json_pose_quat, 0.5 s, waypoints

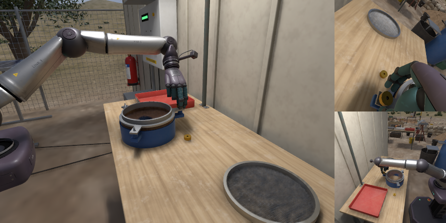R 665 -122 905, 1 0 -100, -39 -92 0, 35, tips 15 22 124, 23 71 125, 6 72 125, -10 41 66, -22 39 59. Base. Camera 243 -674 1162, 50 77 -39, 83 -56 -4
{"arm": {"position": [0.665, -0.122, 0.905], "rotation": [0.001, -0.980, 0.198, -0.006], "gripper": 0.035, "thumb": [0.015, 0.022, 0.124], "index": [0.023, 0.071, 0.125], "middle": [0.006, 0.072, 0.125], "ring": [-0.010, 0.041, 0.066], "little": [-0.022, 0.039, 0.059]}, "base": [0.000, 0.000, 0.000]}

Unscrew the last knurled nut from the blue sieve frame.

{"arm": {"position": [0.663, -0.121, 0.904], "rotation": [-0.001, -0.932, 0.362, 0.000], "thumb": [0.014, 0.022, 0.124], "middle": [0.006, 0.072, 0.126], "little": [-0.021, 0.039, 0.059]}}
